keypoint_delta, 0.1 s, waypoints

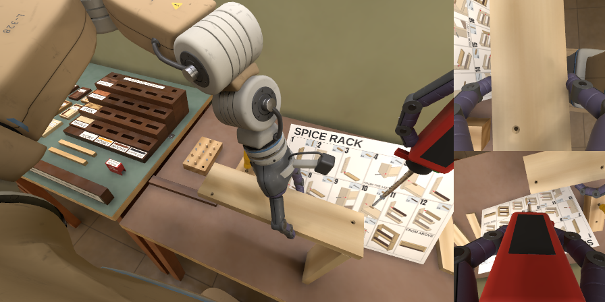R 252 191 177, 3 100 5, -79 -1 61, 34, tips 0 -25 145, 0 26 146. L 126 375 191, 43 88 -18, -39 1 -92, 72, tips 0 45 146, 0 -44 146. Base. Camera 643, 0 74 67, 100 0 0

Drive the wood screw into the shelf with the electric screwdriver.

R477503496481500496504501478t500539479i500446464 L501502500504500513493501486t500455486i500562471 B500500499
